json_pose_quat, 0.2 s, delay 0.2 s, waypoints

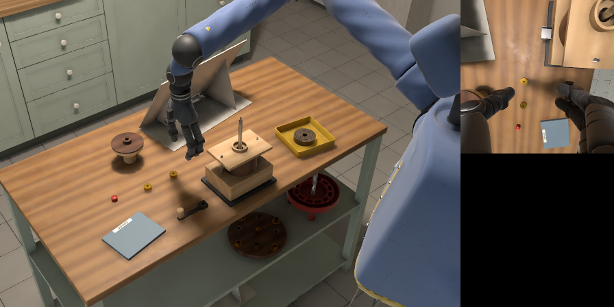R 796 -27 1011, -1 0 -100, -92 39 0, 78, tips 0 -55 177, 15 45 178, -15 46 179. Camera 23 1093 2122, 36 -67 -64, -87 -49 1
{"arm": {"position": [0.796, -0.027, 1.011], "rotation": [0.002, 0.554, -0.833, -0.002], "gripper": 0.078, "thumb": [0.000, -0.055, 0.177], "index": [0.015, 0.045, 0.178], "middle": [-0.015, 0.046, 0.179]}}

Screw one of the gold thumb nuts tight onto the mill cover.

{"arm": {"position": [0.848, -0.029, 0.931], "rotation": [-0.014, 0.557, -0.830, -0.005], "gripper": 0.043, "thumb": [0.000, -0.037, 0.177], "index": [0.015, 0.026, 0.178], "middle": [-0.015, 0.027, 0.178]}}
